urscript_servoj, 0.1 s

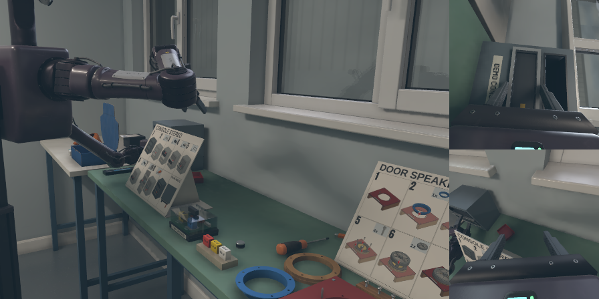R joints 81 69 -62 125 -71 -29 -50, 554 -238 354, 78 8 -62, 10 -99 0, 80. L joints 51 14 -94 40 48 -33 -16, 768 185 113, 98 19 1, -1 0 100, 67. Torso joints 785. Base. Camera -537 -1191 498, 79 58 -20, 60 -80 2
servoj([1.4065, 1.2129, -1.0834, 2.1845, -1.2316, -0.5078, -0.8701]) # right
rq_move(69) # right
servoj([0.8877, 0.2477, -1.6467, 0.7040, 0.8317, -0.5734, -0.2792]) # left
rq_move(100) # left
set_torso([0.785])
set_base([0.000, 0.000, 0.0000])

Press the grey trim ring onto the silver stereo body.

servoj([1.4065, 1.2125, -1.0832, 2.1832, -1.2311, -0.5074, -0.8711]) # right
servoj([0.8890, 0.2536, -1.6433, 0.7111, 0.8312, -0.5722, -0.2830]) # left
rq_move(67) # left
set_base([0.000, 0.000, -0.0005])
